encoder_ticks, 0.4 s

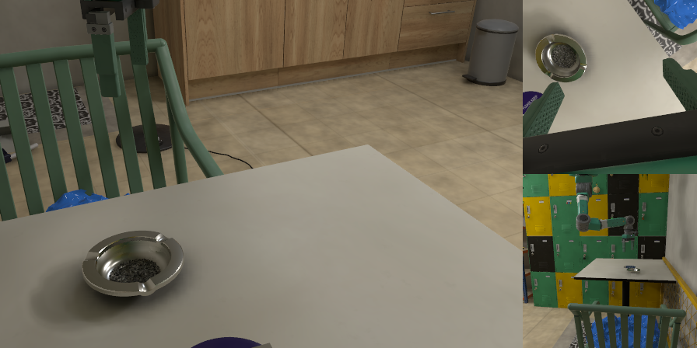R joints 56 44 -103 111 43 -97 58, 369 100 970, 0 0 -100, 0 -100 0, 110. Torso joints 370. Base. Camera 155 732 1184, 6 -87 -49, -100 -8 1
2686,2547,875,3314,2535,949,2708,110,370,0,0,2048

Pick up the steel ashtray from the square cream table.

2660,2520,926,3263,2586,903,2750,110,370,0,0,2048
